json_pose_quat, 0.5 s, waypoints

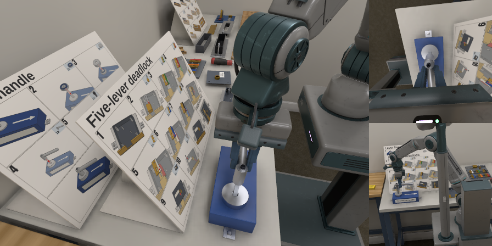R 389 424 128, 1 0 -100, 100 0 1, 17. Base. Camera 420 712 452, 21 -74 -64, -97 -26 -2
{"arm": {"position": [0.389, 0.424, 0.128], "rotation": [0.003, 0.706, 0.708, 0.001], "gripper": 0.017}, "base": [0.000, 0.000, 0.000]}

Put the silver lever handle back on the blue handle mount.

{"arm": {"position": [0.389, 0.424, 0.122], "rotation": [-0.009, 0.706, 0.708, -0.005], "gripper": 0.000}}
